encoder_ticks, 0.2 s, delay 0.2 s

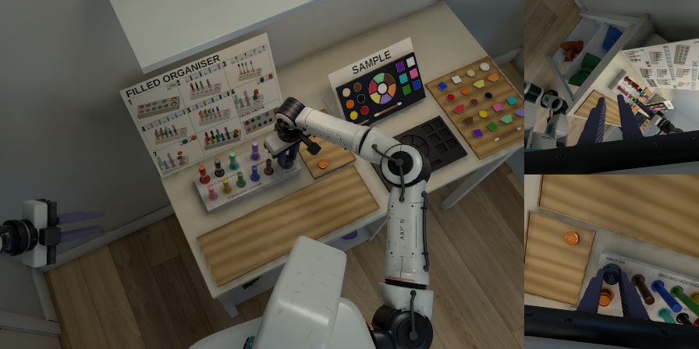R joints 105 26 -124 70 -67 70 20, 570 -208 68, 0 0 -100, -28 96 0, 29. L joints 115 75 -103 96 129 -75 78, 477 291 261, 21 -62 -76, 80 -34 50, 23. Torso joints 336. Base. Camera 67 22 1284, 36 -11 -92, -31 -95 -1
3242,2339,632,2846,1288,2839,2272,29,3357,2901,878,3135,3518,1198,2937,23,336,0,0,2048

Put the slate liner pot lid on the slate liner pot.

3241,2336,620,2845,1295,2828,2853,0,3357,2899,878,3133,3518,1198,2937,23,336,0,0,2048
